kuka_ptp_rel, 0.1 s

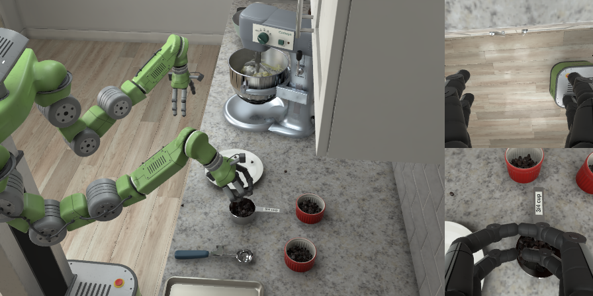R joints -25 29 61 34 19 -104 142, 715 38 76, 63 4 -78, 5 -100 -1, 0, tips 19 -6 132, 18 6 133, -18 11 131, -18 -9 132. L joints 47 14 92 12 110 160 148, 417 550 32, 3 1 -100, -9 -100 -2, 126, tips 18 74 147, 18 -74 147, -18 -74 147, -18 74 147. Torso joints 573. Camera 793 -962 1136, -11 74 -66, 99 12 -3

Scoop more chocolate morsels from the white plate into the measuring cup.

R: PTP_REL {A1 1.02, A2 -2.57, A3 0.59, A4 1.92, A5 0.26, A6 1.49, A7 -2.42}
L: PTP_REL {A1 0.01, A2 0.03, A3 -0.06, A4 0.02, A5 0.02, A6 -0.02, A7 0.01}
